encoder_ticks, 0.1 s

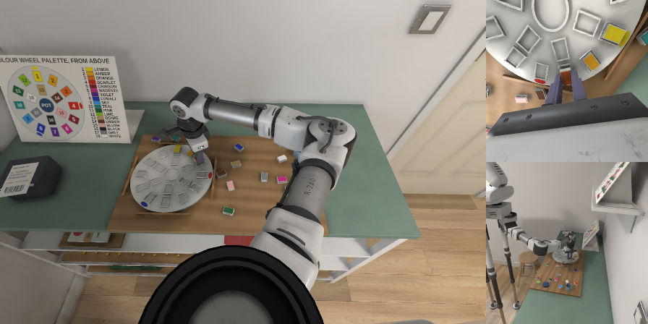R joints 42 83 -97 101 82 -85 -52, 738 80 56, 0 1 -100, 93 37 0, 18. Torso joints 684. Base. Head -7 53. Camera 243 -9 667, 60 -7 -80, -12 -99 0
2528,2993,948,3200,2980,1086,1454,18,684,0,0,2048,1969,2652

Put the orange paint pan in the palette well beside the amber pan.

2527,2983,939,3196,2968,1093,1452,0,684,0,0,2048,1970,2652
